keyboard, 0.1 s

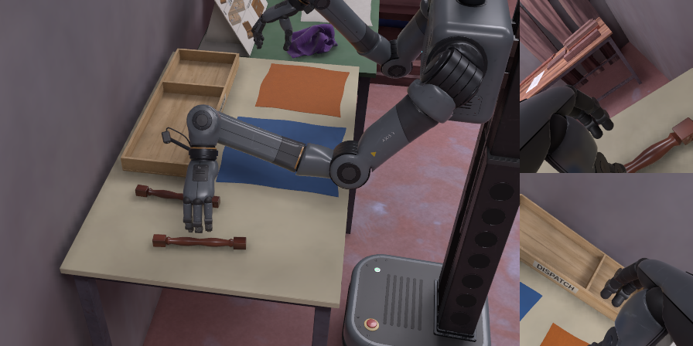R 38 923 1665, -5 100 -4, -98 -4 18, 60, tips 17 8 124, 27 85 125, 6 85 124, -16 86 121. L -145 1027 1053, 0 100 -5, 4 5 100, 44, tips 17 -17 124, 26 -77 125, 6 -77 125, -15 -78 121. Base. Camera 1120, 0 65 76, 100 0 0

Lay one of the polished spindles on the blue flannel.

R> x1 L> d1 f8 x1
